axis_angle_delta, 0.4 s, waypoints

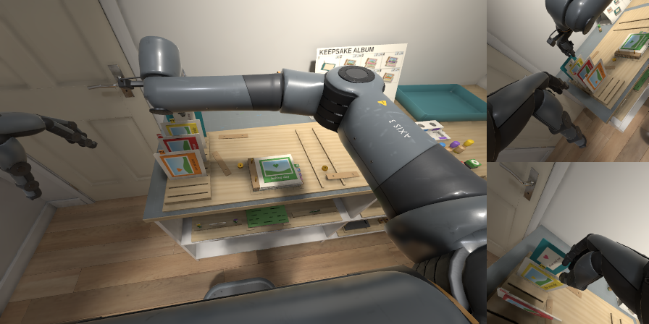R 630 113 228, 6 -1 -100, 100 -1 6, 14, tips 17 32 123, 25 62 124, 6 62 124, -13 40 67. L 372 294 307, 0 1 -100, -94 34 0, 96, tips 17 13 122, 29 -106 123, 6 -107 125, -18 -107 121. Base. Head -8 52. Camera 125 -11 573, 61 -9 -79, -14 -99 0

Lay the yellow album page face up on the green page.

right position: -0.2 1.9 -1.9; rotation: 0.79 -0.12 -0.61 0.7; thumb: 0.0 0.0 0.0; index: 0.0 0.0 0.0; middle: 0.0 0.0 0.0; ring: 0.0 0.0 -0.1
left position: 0.0 0.0 0.0; thumb: 0.0 0.0 0.0; index: 0.0 0.0 0.0; middle: 0.0 0.0 0.0; ring: 0.0 0.0 0.0
base: 0.0 0.0 0.0
